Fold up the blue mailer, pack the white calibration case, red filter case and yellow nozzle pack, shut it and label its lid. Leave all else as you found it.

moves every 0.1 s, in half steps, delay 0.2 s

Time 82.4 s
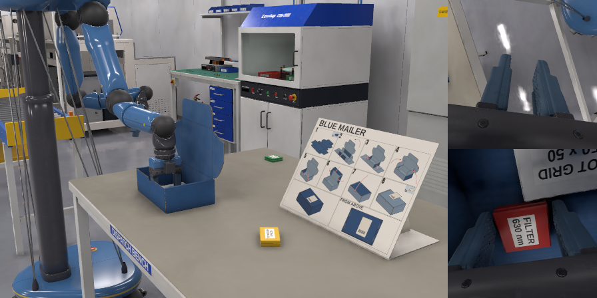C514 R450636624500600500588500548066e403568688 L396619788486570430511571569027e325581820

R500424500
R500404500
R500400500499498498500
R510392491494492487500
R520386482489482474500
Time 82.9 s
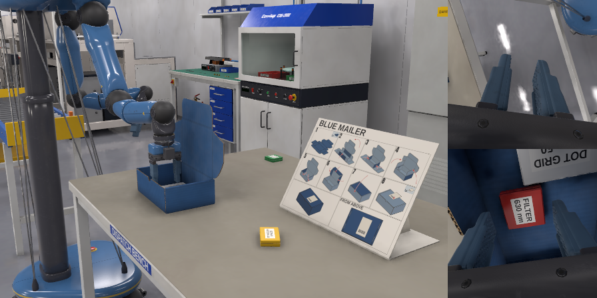C514 R450622624500600499588500548066e403568688 L396619788486570430511571569027e325581820

R522382482483474467500
R520378488478470465500
R519376503472466466500
R517378516468462467500
R517382533467458470500
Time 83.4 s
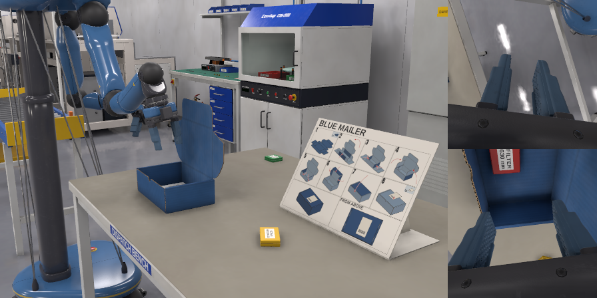C514 R455590620525596489576488564066e400568687 L396619788486570430511571569027e325581820

R517388549464454473512
R521400569461452477500
R525416584460450482500
R533444599466448489500
R542472609471450493500
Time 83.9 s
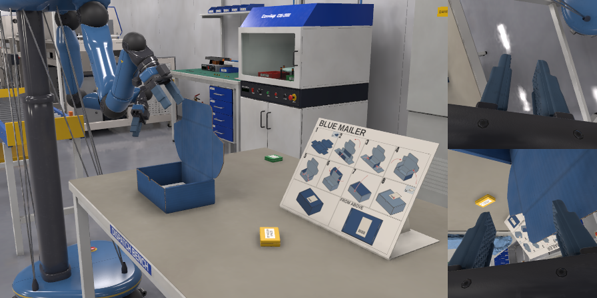C514 R460559631557579476541499591066e397571691 L396619788486570430511571569027e325581820

R549504611480456501500
R550530609486460508500
R548550601491464513500
R544564596496468516500
R538572593499470519500
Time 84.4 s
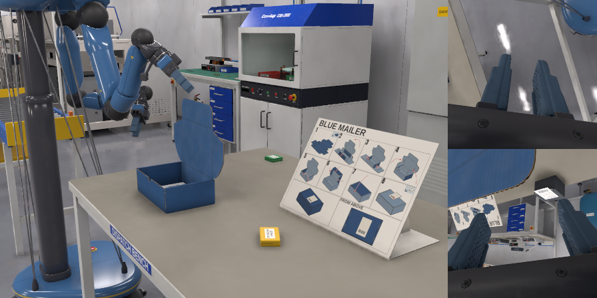C514 R471554660568572485498522598078e397575703 L396619788486570430511571569027e325581820

R533578591497472521500
R525582586497474521500
R519584586498476523500
R514586583496476524500
R510590582496476524500
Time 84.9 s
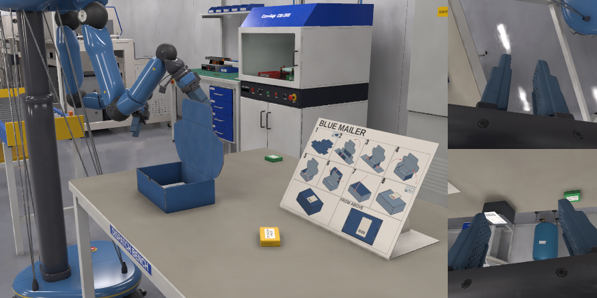C514 R482575686555584500467521592078e396578715 L396619788486570430511571569027e325581820

R505592579496474522500
R500592577494474522500
R495594572494474522500
R494594570495472520500
R496588561498474517500
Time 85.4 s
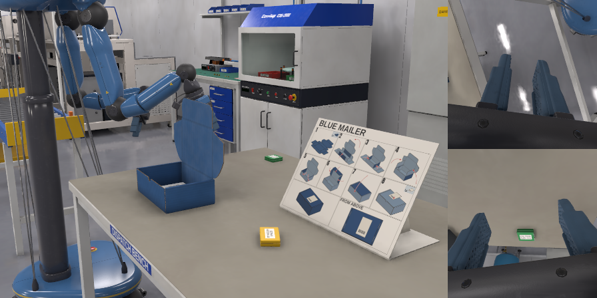C514 R484601709533594506442515580078e394579721 L396619788486570430511571569027e325581820

R498574548499478513500
R501542527500486506500
hold
hold
hold
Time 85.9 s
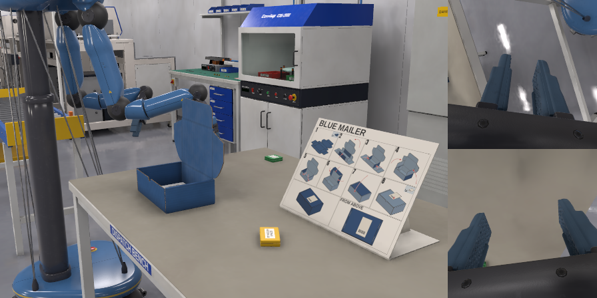C514 R484622723518598509424508565078e395579724 L396619788486570430511571569027e325581820

hold
hold
R500500500 B498500500
B493500500
B486499500
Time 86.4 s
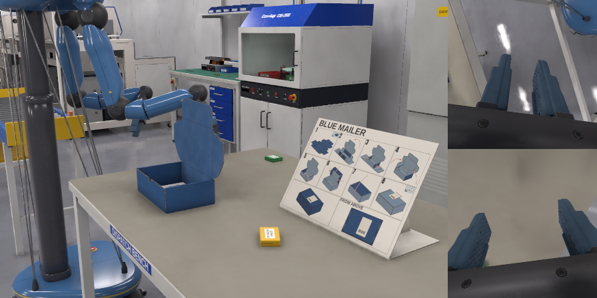C514 R484622723518598509424507565078e395579724 L396619788486570430511571569027e325581820

B478499500
B471498500
B464498500
B458498500
B452498500
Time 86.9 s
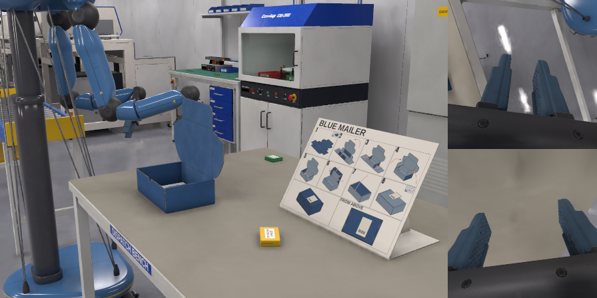C514 R474622717518598509424507565078e387579719 L386619782486570430511571569027e317581815

B447497500
B442497499
B439497499
B435496500
B433496500
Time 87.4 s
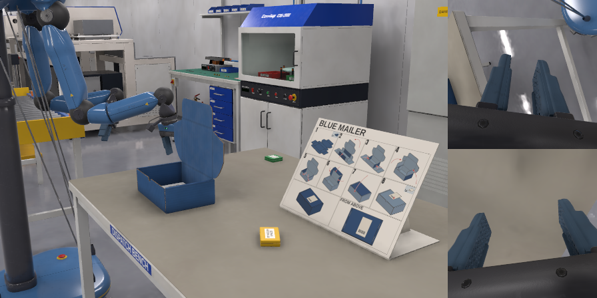C514 R450622701518598509424507565078e364579704 L362619767486570430511571569027e293581801

B431496500
B430496500
B430496500
B432497500
B433497500
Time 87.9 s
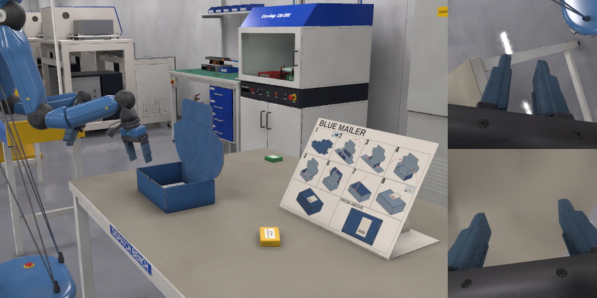C514 R417622681518598509424507565078e332579684 L329619746486570430511571569027e261581780

B435496499
B438496499
B443497500
B447497500
B452497500
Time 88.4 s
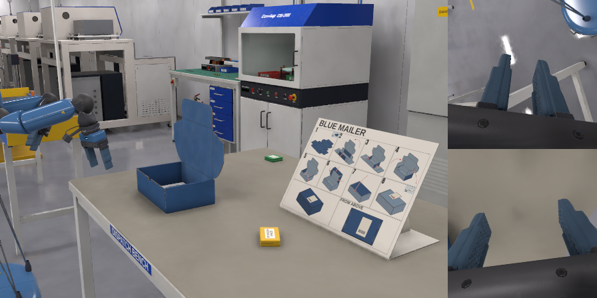C514 R383622659518598510425508565078e295579661 L295619725486570430511571569027e225581757

B458498500
B464499500
B471499500
B478499500
B485499500
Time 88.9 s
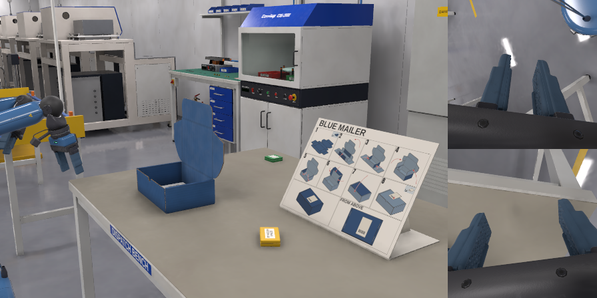C514 R366622648518598510425508565078e278579651 L278619714486570430511571569027e208581747

B492499500
B499498500
B503494500
B504488500
B505483500
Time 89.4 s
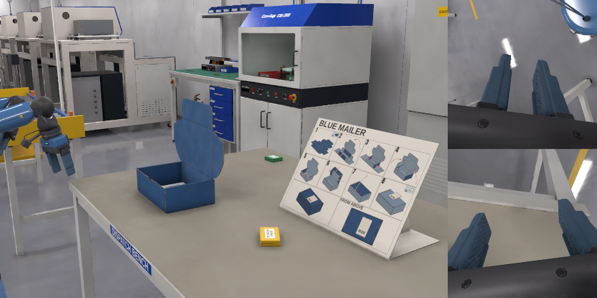C514 R361622645518598509425508565078e273579647 L273619711486570430511571569027e202581743

B507477500
B509471500
B511466500
B513462500
B514457500
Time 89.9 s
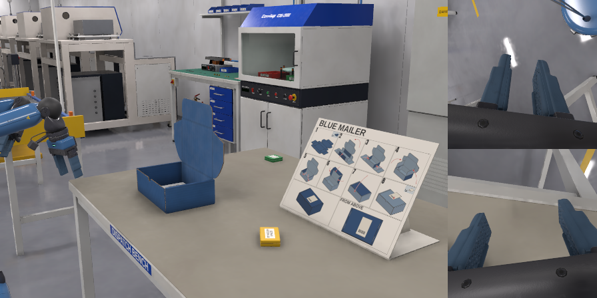C514 R371622636518598509425508565078e281579639 L283619702486570430511571569027e211581735

B515453500
B517448500
B518445500
B518442499
B519439499
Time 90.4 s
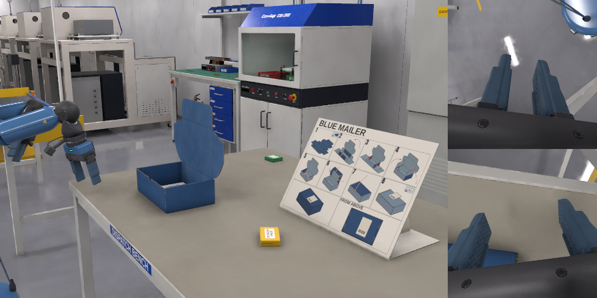C514 R391622618518598509425508565078e300579621 L303619683486570430511571569027e230581718

B521436500
B521434500
B521433500
B522432500
B522432500
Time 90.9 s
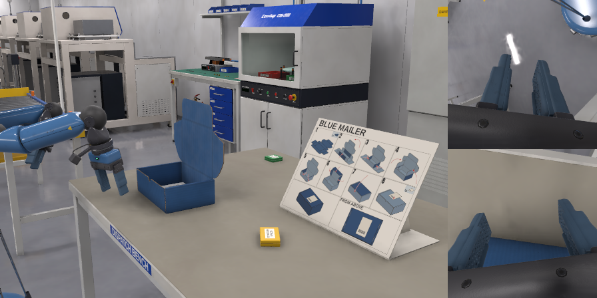C514 R418622592518598509425508565078e326579596 L330619658485570430511571569027e257581693

B522432500
B522433500
B521434500
B520436500
B520438500
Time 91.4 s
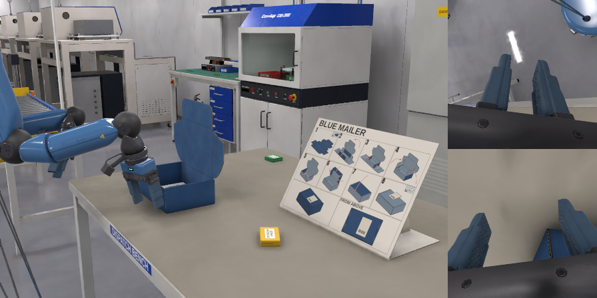C514 R447622564518598509425507565078e356579569 L359619630485570430511571569027e286581665

B520440500
B518443500
B517446499
B516450499
B515454500
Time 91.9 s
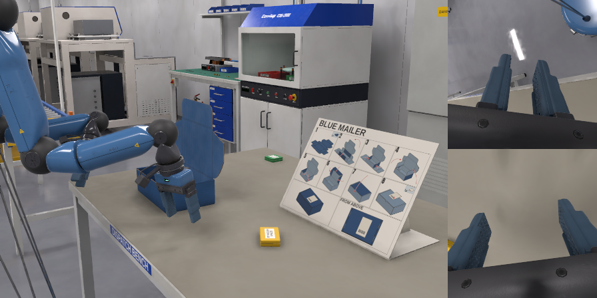C514 R473622540518598510425507565078e382579544 L385619606485570430511571569027e312581640

B513458500
B512463500
B510469500
B509474500
B507479500
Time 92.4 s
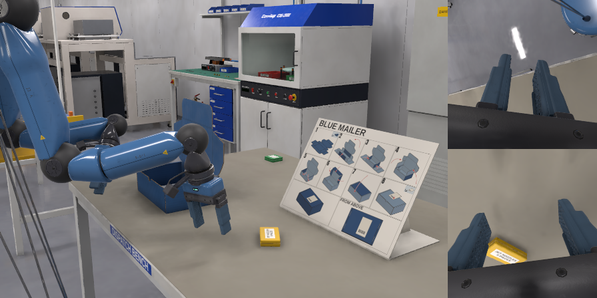C514 R491622523518598510425507565078e401579526 L404619588485570430511571569027e331581622

B505484500
B503490500
hold
hold
hold
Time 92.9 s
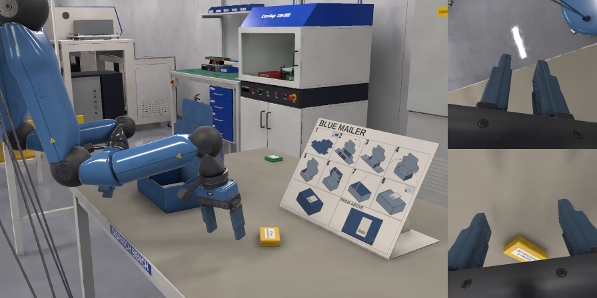C514 R498622516518598510425507565078e409579518 L411619582485570430511571569027e339581615

hold
hold
hold
hold
hold
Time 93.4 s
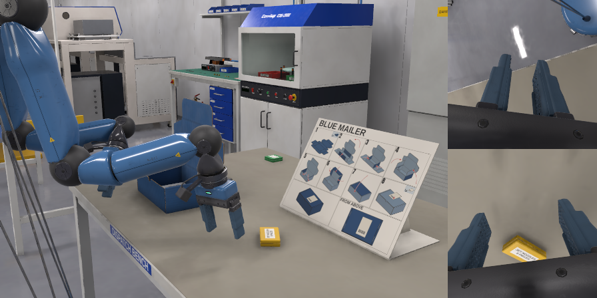C514 R498622517518598509425508565078e409579518 L410619582485570430511571569027e339581615

hold
R542502524501472504500
R587506545504444507500
R604500549506436507500
R599498546505436505500
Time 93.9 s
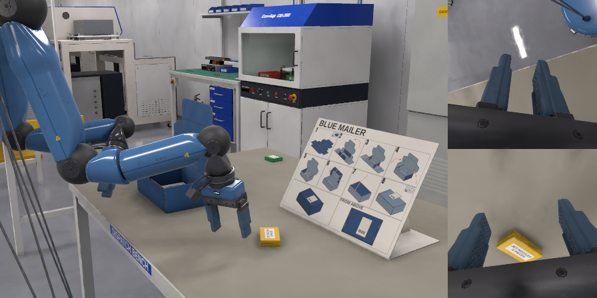C514 R507623521513598514413505548078e421575518 L410619582486570430511571569027e339581615

R580504545503446503500
R557510543503458503500
R528506528502476501500
hold
hold
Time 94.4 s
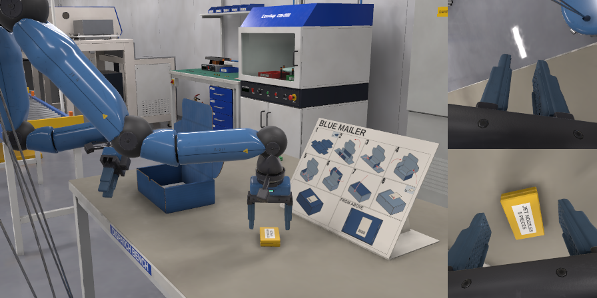C514 R526624532501598520400499507078e445562520 L410619582485570430511571569027e339581615

hold
hold
hold
R499526519
R497550536
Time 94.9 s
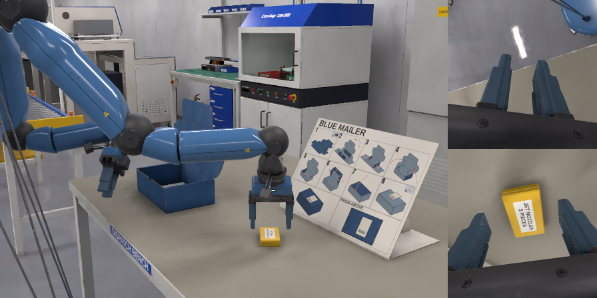C514 R526624532501598521400500506078e446561520 L410619582485570430511571569027e339581615

R500550537
R501538529
R501524518
R501514510499498498462
R499506504
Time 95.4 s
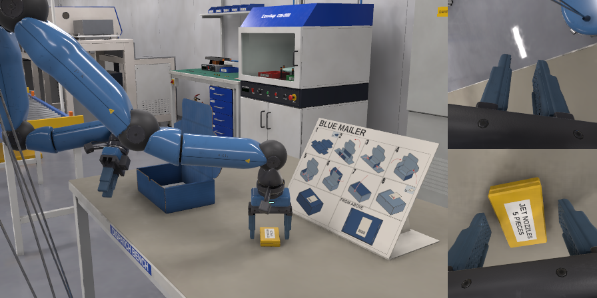C514 R526635540501598521400499506078e448560523 L410619582485570430511571569027e339581615

R499500502500500500500
R500498500
hold
hold
R499492498
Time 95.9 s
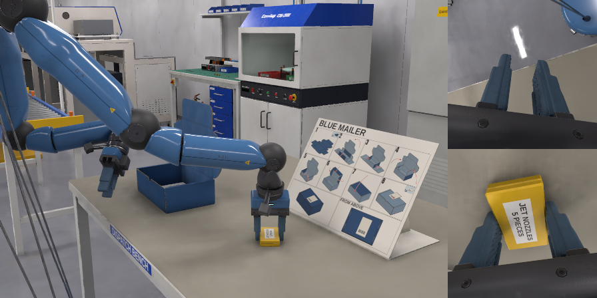C514 R526637541501598520400500505049e448559524 L410619582485570430511571569027e339581615

R500456494
R495422497500502500500
R472424526499514502500
R445442558495526505500
R425468576495532505500
